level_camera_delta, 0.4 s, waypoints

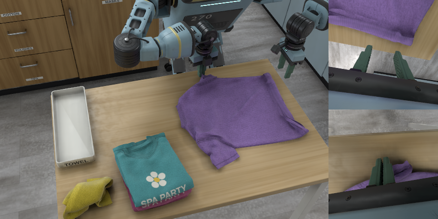R 164 1020 1108, 1 100 0, 91 -1 41, 3. L 476 934 1034, 0 100 0, -23 0 97, 47. Base. Camera 1828, 1 75 66, 100 -1 0

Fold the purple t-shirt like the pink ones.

R481493510509498502498 L487513517 B500500500
